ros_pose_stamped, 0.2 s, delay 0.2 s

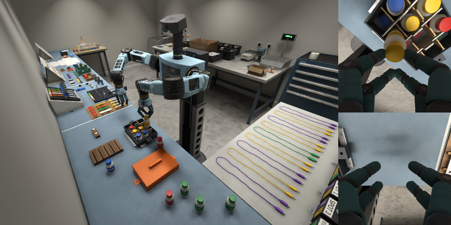R 385 -267 148, 0 0 -100, 1 -100 0, 41, tips 19 -29 131, 19 29 131, -19 28 131, -19 -28 131. L 333 5 157, 0 0 -100, 71 -70 0, 23, tips 19 20 130, 19 -19 130, -19 -5 131, -19 6 131. Base. Camera 723 778 768, -49 -65 -57, -79 62 -3
right_pose: {position: {x: 0.3851, y: -0.2673, z: 0.1481}, orientation: {x: -1.000, y: -0.003, z: 0.001, w: 0.002}}
right_gripper: {position: 0.0409}
right_thumb: {thumb_x: 0.0187, thumb_y: -0.0286, thumb_z: 0.1308}
right_index: {index_x: 0.0186, index_y: 0.0285, index_z: 0.1310}
right_middle: {middle_x: -0.0186, middle_y: 0.0278, middle_z: 0.1309}
right_ring: {ring_x: -0.0186, ring_y: -0.0281, ring_z: 0.1307}
left_pose: {position: {x: 0.3327, y: 0.0048, z: 0.1571}, orientation: {x: -0.923, y: -0.385, z: 0.001, w: 0.002}}
left_gripper: {position: 0.0228}
left_thumb: {thumb_x: 0.0186, thumb_y: 0.0196, thumb_z: 0.1302}
left_index: {index_x: 0.0186, index_y: -0.0193, index_z: 0.1303}
left_middle: {middle_x: -0.0186, middle_y: -0.0049, middle_z: 0.1308}
left_ring: {ring_x: -0.0186, ring_y: 0.0058, ring_z: 0.1308}
base: {forward: 0.0000, left: 0.0000, turn_left: 0.000}

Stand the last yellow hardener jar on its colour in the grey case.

right_pose: {position: {x: 0.3852, y: -0.2673, z: 0.1480}, orientation: {x: -1.000, y: -0.003, z: 0.001, w: 0.002}}
right_gripper: {position: 0.0407}
right_thumb: {thumb_x: 0.0187, thumb_y: -0.0291, thumb_z: 0.1308}
right_index: {index_x: 0.0186, index_y: 0.0284, index_z: 0.1310}
right_middle: {middle_x: -0.0186, middle_y: 0.0278, middle_z: 0.1306}
right_ring: {ring_x: -0.0186, ring_y: -0.0282, ring_z: 0.1306}
left_pose: {position: {x: 0.3317, y: 0.0051, z: 0.1059}, orientation: {x: -0.923, y: -0.385, z: -0.002, w: 0.001}}
left_gripper: {position: 0.0080}
left_thumb: {thumb_x: 0.0186, thumb_y: 0.0099, thumb_z: 0.1273}
left_index: {index_x: 0.0186, index_y: -0.0044, index_z: 0.1247}
left_middle: {middle_x: -0.0186, middle_y: 0.0117, middle_z: 0.1220}
left_ring: {ring_x: -0.0186, ring_y: -0.0101, ring_z: 0.1228}
base: {forward: 0.0001, left: 0.0000, turn_left: 0.000}
